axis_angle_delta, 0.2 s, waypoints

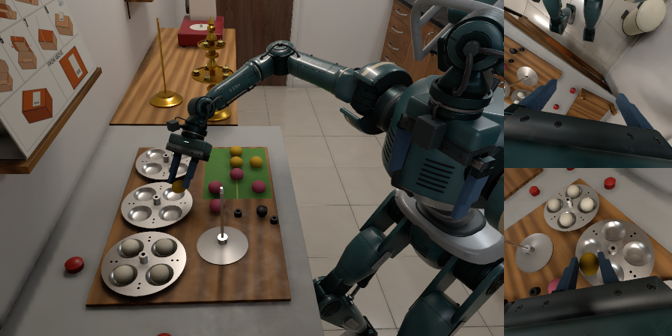R 541 -360 95, 51 44 -74, 65 -76 -1, 35. L 309 170 391, 0 0 -100, 0 100 0, 110. Base. Camera 740 453 729, -37 -72 -58, -90 44 3

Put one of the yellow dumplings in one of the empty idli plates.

right position: 5.4 -0.1 -1.2; rotation: 0.00 0.00 -1.00 1.5; gripper: 3.5
left position: 0.0 0.0 0.0
base: 0.0 0.0 0.0
